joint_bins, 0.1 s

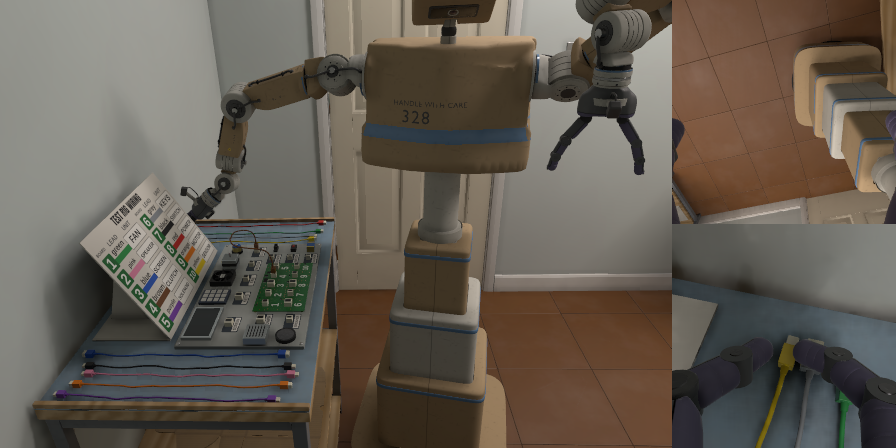R joints 24 80 -125 69 26 -36 -109, 98 -815 38, 30 -71 -64, -92 -39 0, 12, tips 0 -15 145, 0 14 145. L joints 143 35 -122 103 -84 41 -122, 360 303 416, 0 0 -100, 0 -100 0, 126, tips 0 75 146, 0 -74 147. Torso joints 659. Base. Camera 1364 98 772, -86 -26 -45, -27 96 -5

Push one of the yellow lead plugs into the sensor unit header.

127 126 128 125 128 128 130 36 128 128 128 128 128 128 128 128 128 128 128 128 128 255 128 128 128 128 128 128 128 128 128 128
